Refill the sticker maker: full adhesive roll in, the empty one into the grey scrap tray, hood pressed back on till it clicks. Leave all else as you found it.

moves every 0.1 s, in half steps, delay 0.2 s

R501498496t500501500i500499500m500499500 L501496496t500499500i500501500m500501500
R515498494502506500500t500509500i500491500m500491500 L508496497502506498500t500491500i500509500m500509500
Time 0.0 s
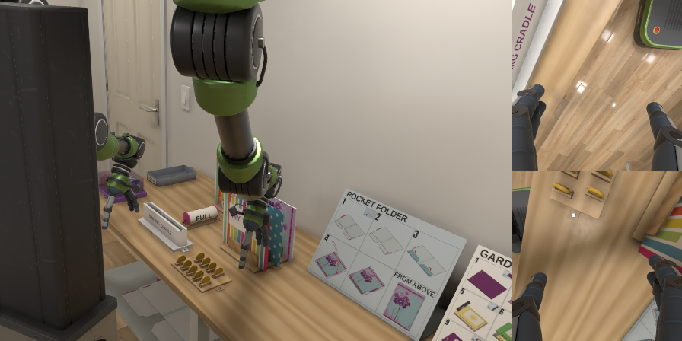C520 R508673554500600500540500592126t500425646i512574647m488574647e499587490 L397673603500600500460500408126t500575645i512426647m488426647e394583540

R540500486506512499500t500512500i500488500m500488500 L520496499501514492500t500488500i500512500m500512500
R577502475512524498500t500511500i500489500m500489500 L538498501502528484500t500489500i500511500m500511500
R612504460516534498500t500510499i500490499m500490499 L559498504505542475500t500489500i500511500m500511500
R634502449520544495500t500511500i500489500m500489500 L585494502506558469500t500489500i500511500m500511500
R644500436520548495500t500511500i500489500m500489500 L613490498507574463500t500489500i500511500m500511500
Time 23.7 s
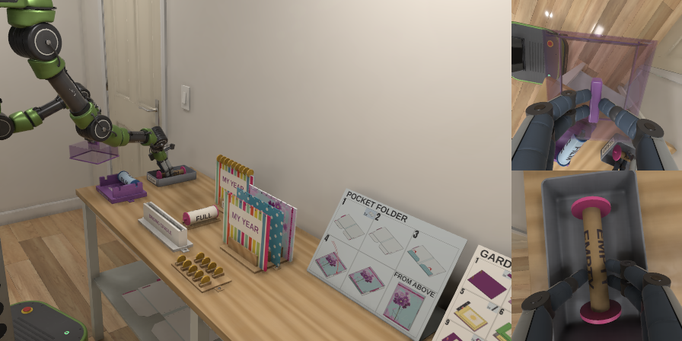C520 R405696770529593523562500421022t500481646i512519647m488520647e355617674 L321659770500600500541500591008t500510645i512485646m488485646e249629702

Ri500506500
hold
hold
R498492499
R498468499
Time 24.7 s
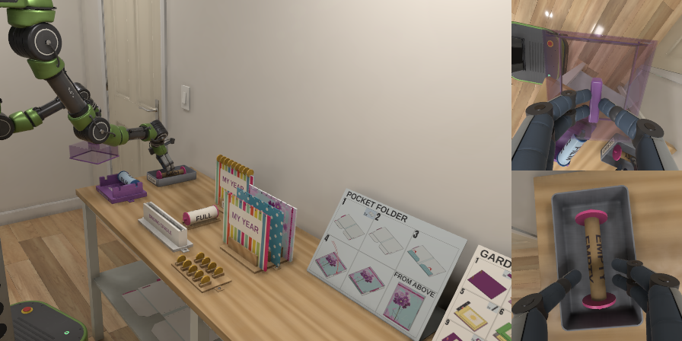C520 R406685768528593522562500422039t500471646i512527647m488527647e353620671 L321659770500600500542500591008t500510645i512485646m488485646e249629702

R553470378477504500500
R560484368477504500500t500497500i500503500m500503500
R561492364475504500500t500497500i500503500m500503500
R561494364475504500500t500497500i500503500m500503500
R559496364475502500500t500497500i500503500m500503500
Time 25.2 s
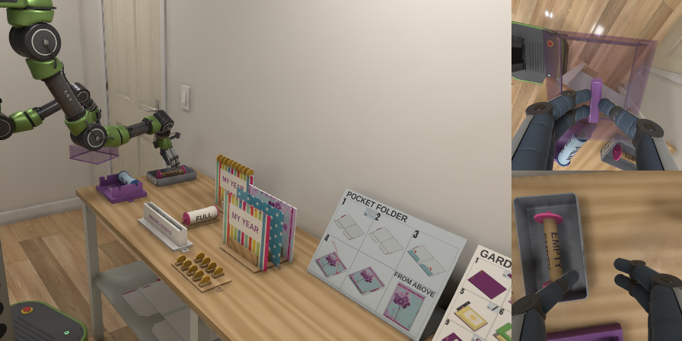C520 R415677749529595511561491421046t500468646i512531647m488531647e353622664 L321659770500600500542500591008t500510645i512485646m488485646e249629702

R559496364475502500500t500497500i500503500m500503500
R559496364476504502500t500497500i500503500m500503500
R559496364478504502500t500497500i500504500m500504500
R561496364477504500500t500497500
R559496364475504500500t500497500i500504500m500504500
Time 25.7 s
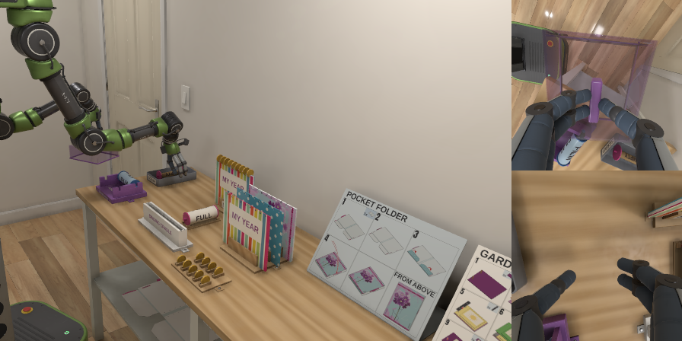C520 R429677719528596494559478422055t500463646i512535647m488535647e356624655 L321659770500600500541500591008t500510645i512485646m488485646e249629702

R559496364475504500500t500497500
R560496366475504500500t500496500i500504500m500504500
R562496366475502500500
R560496368477502500500t500497500i500503500m500503500
R553496380480502501500
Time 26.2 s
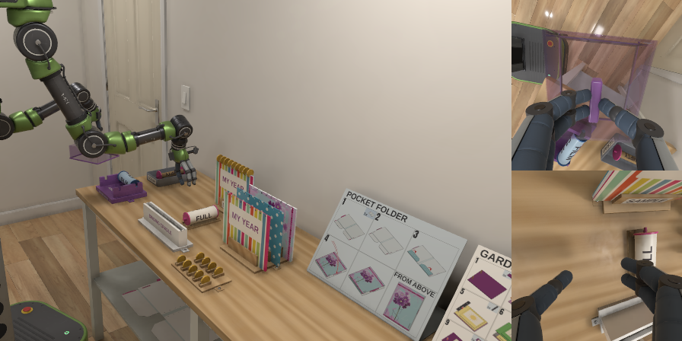C520 R441677692527594478558466426065t500458646i512540647m488540647e360624650 L321659770500600500542500591008t500510645i512485646m488485646e249629702

R541496398482504501500
R526496433
R513496463
hold
hold
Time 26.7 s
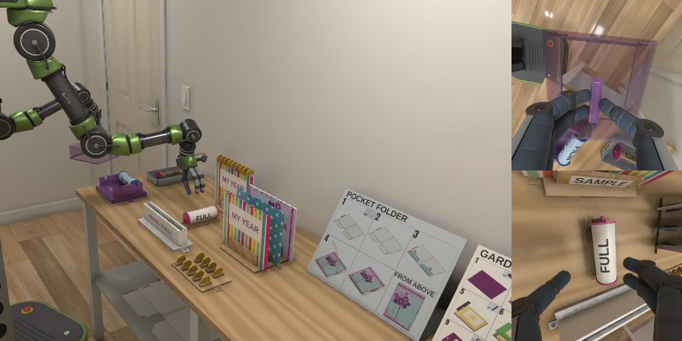C520 R449676674526591468557459429068t500457646i512542647m488542647e364623647 L321658770500600500542500591008t500510645i512485646m488485646e249629702

hold
hold
R509518485t500502500i500499500m500498500
R519542470498500501500t500506499i500496499m500496499
R530570457t500501500i500499500m500499500
R531588454t500505500i500496500m500496500
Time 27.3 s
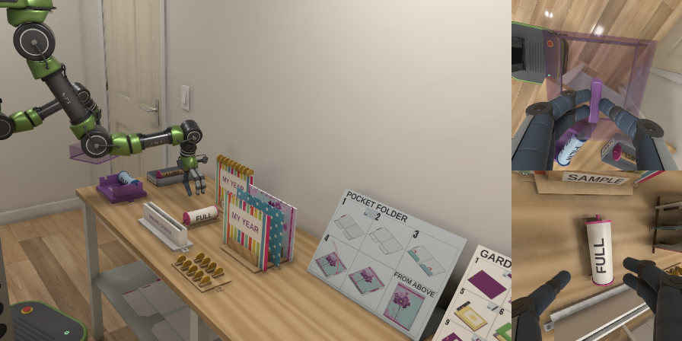C520 R451679672526591467556458429064t500459646i512541647m488540647e365622647 L321659770500600500542500591008t500510645i512485646m488485646e249629702

R529586459t500502500
R520572468t500504500
R511546479t500503500i500497500m500497500
Rt500505500i500495500m500495500
Rt500505500i500495500m500495500
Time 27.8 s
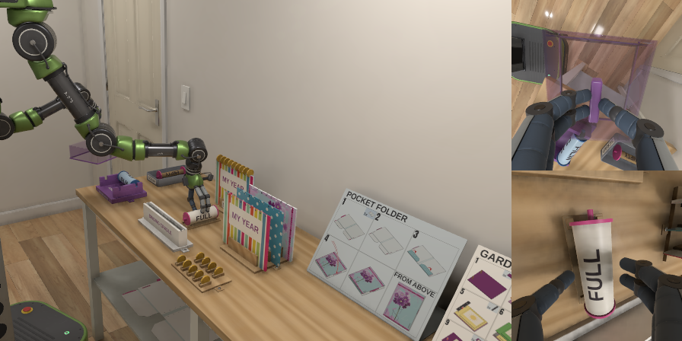C520 R456693665526591466557458429057t500463645i512537647m488537647e370620646 L321659770500600500542500591008t500510645i512485646m488485646e249629702

Rt500505500i500495500m500495500
Rt500505500i500495500m500495500
Rt500505500i500495500m500495500
Rt500501500i500495500m500499500
Rt500503499i500498499m500498499
Rt500507498i500495499m500495499 Lt500482492m500519491
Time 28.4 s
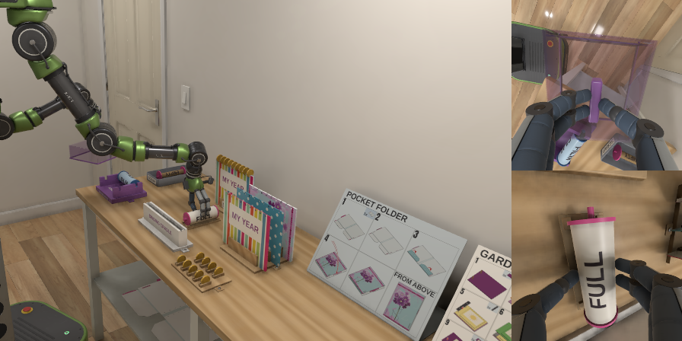C520 R457695664526591467556458429043t500469646i512530647m488530647e371620645 L321659770500600500541500591008t500510645i512485646m488485646e249629702

Rt500512497i500492498m500491498
hold
R498492501i500491498m500491498
R497470503
R490442509
R477410523
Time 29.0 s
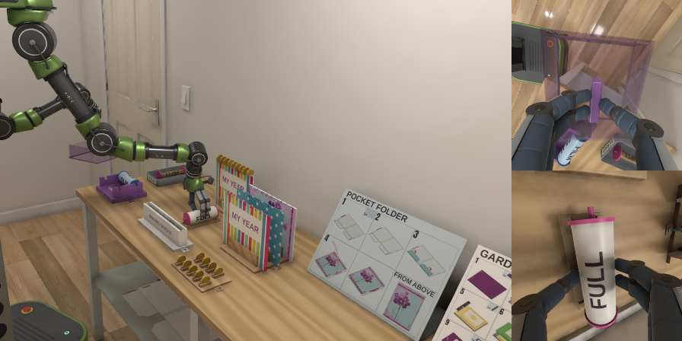C520 R457695664526591467557458429040t500472645i512529647m488529646e371620645 L321659770500600500542500591008t500511646i512486645m488486645e249629702

R462392537499498498500
R450402544501488496500
R443426542502472491500
R441452534503450487500
R440470530501428481500
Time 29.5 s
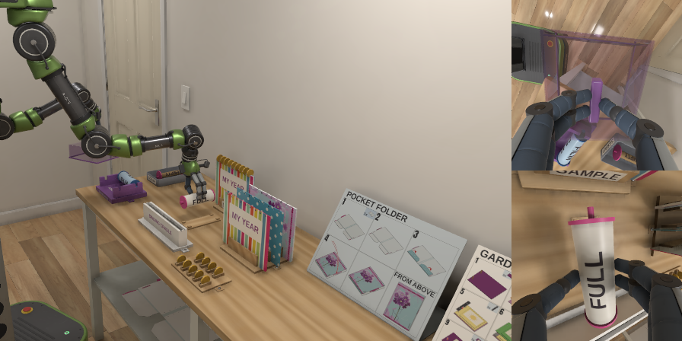C520 R450678671530590469560457432040t500472645i512529647m488529646e363623646 L321659770500600500541500591008t500511646i512486645m488486645e249629702

R433482528498412476500
R425490530495402472500
R419494532492396471500
R416498533488392470500
R416498535482392472500
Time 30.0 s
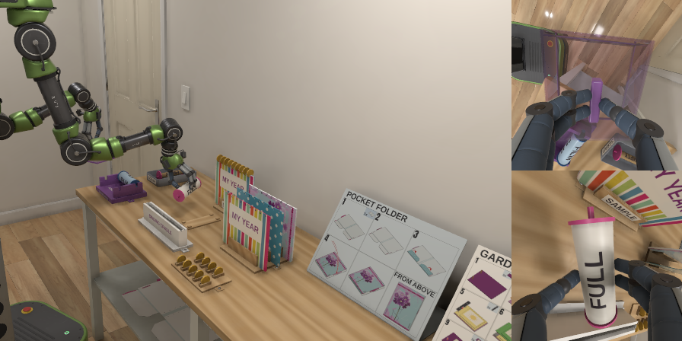C520 R438674677555583493579445474040t500472645i512529647m488529646e344630640 L321658770500600500541500591008t500511646i512486645m488486645e249629702

R416498535479392475500
R416498535474392478500
R416500535470392481500
R418498534469392483500
R419498536465392486500
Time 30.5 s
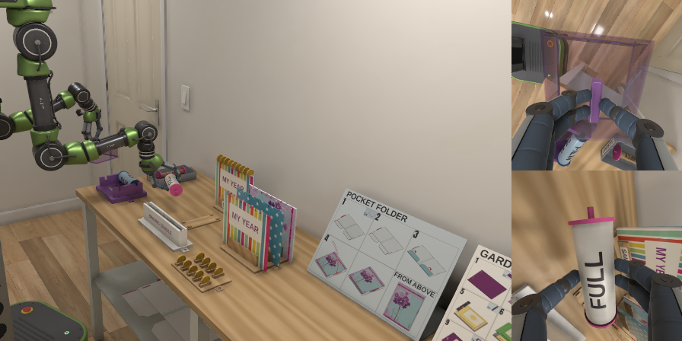C520 R422674685562574527564433539040t500472645i512529646m488529646e327632632 L321659770500600500541500591008t500511646i512486645m488486645e250629702

R420498536464394491500
R421498537463394491500
R421498537460394490500
R421496537459396486500
R419498538458396482500
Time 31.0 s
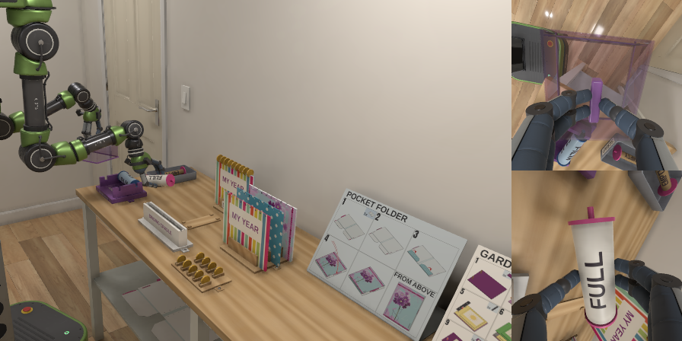C520 R408674693543578545518444581040t500472645i512529646m488529646e321631628 L321659770500600500541500591008t500511646i512486645m488486645e250629702

R419496538459396478500
R419496538461396477500
R419496538461396477500
R420498540461396477500
R422498541463396479500 Lt500480490i500516493m500518491
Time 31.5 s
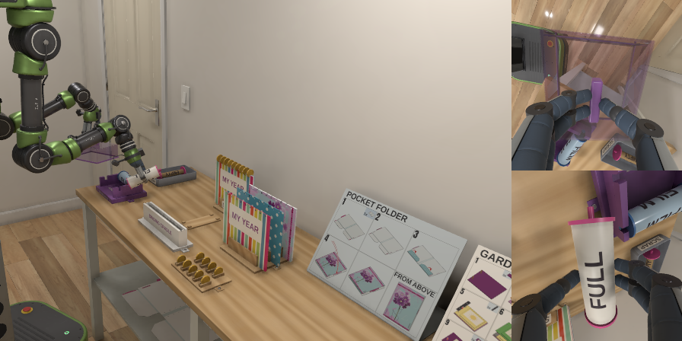C520 R392673700521587544451470582040t500472645i512529646m488529646e320631623 L321659770500600500541500591008t500511646i512486645m488486645e250629702

R422498541464396481500
R421496539464394483500
R421496539465394484500
R421498539465394486500
R421498539466394488500
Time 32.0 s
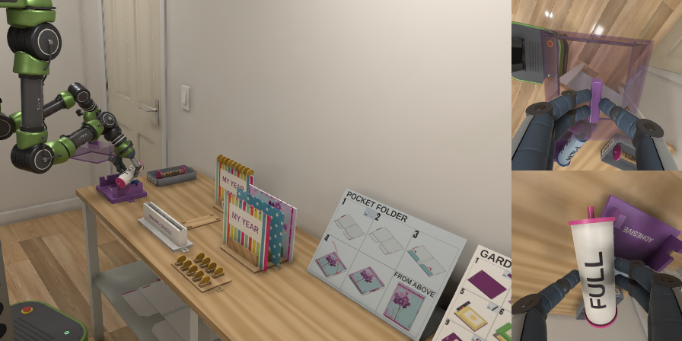C520 R375673709505596527403498525040t500472645i512529646m488529646e322631619 L321659770500600500541500591008t500511646i512486645m488486645e250629702

R423498539469396492500
R431496535471404493500
R440496530476414494500
R451498525481430497500
R461498518485446498500
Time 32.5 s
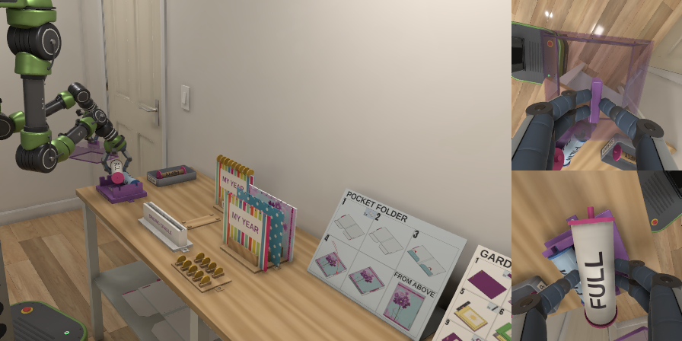C520 R361674716500600509407503464040t500472645i512529646m488529646e324631621 L321659770500600500541500591008t500511646i512486645m488486645e250629702

R474498513492466500500
hold
hold
hold
hold
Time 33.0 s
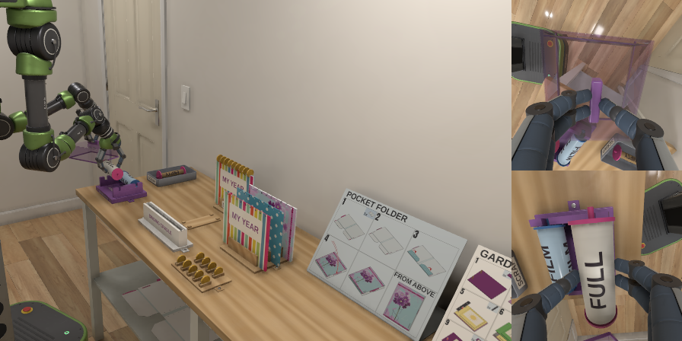C520 R355674719500600500422500438040t500472645i512529646m488529646e325631624 L321659770500600500542500591008t500511646i512486645m488486645e250629702

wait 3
R499498496
hold
hold
R499498498
hold
hold
R500516500
R501534502
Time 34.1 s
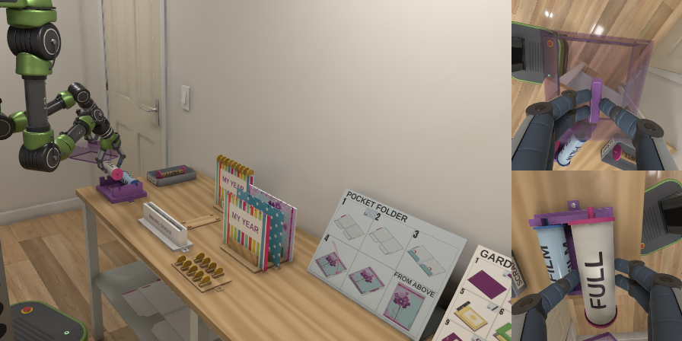C520 R355674719499600500422500438040t500472645i512529646m488529646e325631624 L321659770500600500541500591008t500511646i512486645m488486645e250629702

R499550502
R498554501
R498554501
R499552498
R499548498
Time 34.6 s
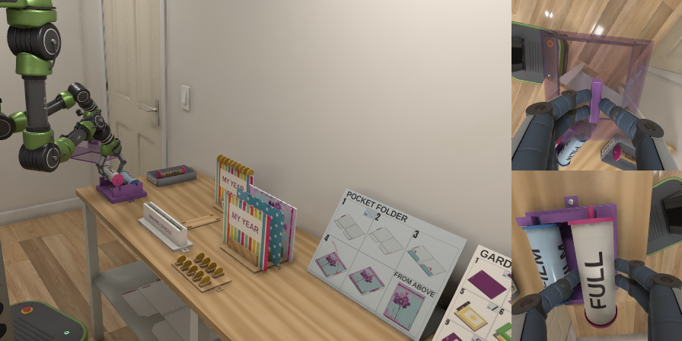C520 R356682719499600500422499438040t500472645i512529646m488529646e325631623 L321659770500600500541500591008t500511646i512486645m488486645e250629702

R499544498
R499530498
hold
hold
R498500499
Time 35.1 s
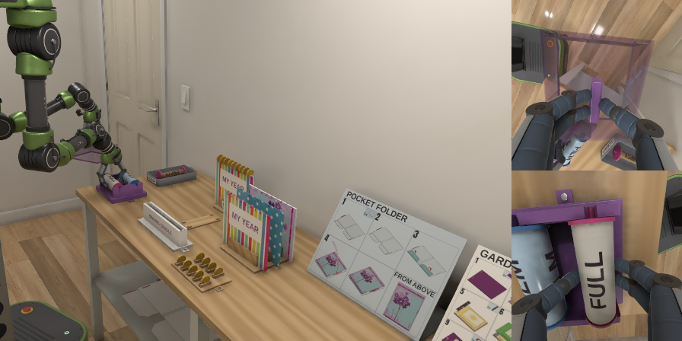C520 R356690719499600500422500438040t500472645i512529646m488529646e325631623 L321659770500600500542500591008t500511646i512486645m488486645e250629702

Lm500517492
hold
Rt500508499i500494499m500494499
Rt500503500i500498500m500498500
Rt500499500i500501500m500501500
R499502498t500498500i500502500m500502500
Rt500497500i500503500m500503500
